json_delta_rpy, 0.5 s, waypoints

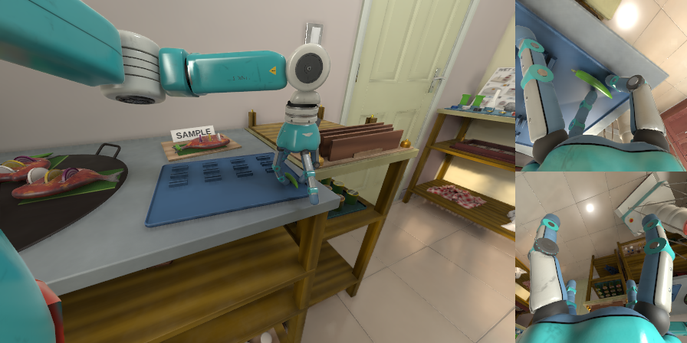R 301 -379 313, 0 0 -100, 0 100 0, 126, tips 0 -73 123, 72 0 123, 0 72 123, -72 0 123. L 477 231 16, 0 0 -100, 77 -64 0, 21, tips 0 18 123, 93 0 111, 0 -17 123, -96 0 108. Base. Head 40 27. Camera 147 59 221, 68 57 -45, 64 -77 0

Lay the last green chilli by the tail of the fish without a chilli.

{"right": {"position": {"x": 0.0, "y": 0.1, "z": 0.0}, "index": {"index_x": -0.1, "index_y": 0.0, "index_z": 0.0}}, "left": {"position": {"x": 0.0, "y": -0.7, "z": 0.5}, "grip": 0.09, "thumb": {"thumb_x": 0.0, "thumb_y": -6.0, "thumb_z": -0.1}, "index": {"index_x": 3.3, "index_y": 0.0, "index_z": -3.2}, "middle": {"middle_x": 0.0, "middle_y": 4.3, "middle_z": -0.1}, "ring": {"ring_x": 0.3, "ring_y": 0.0, "ring_z": 0.4}}, "base": {"forward": 0.0, "left": 0.1, "turn_left": 0.0}}
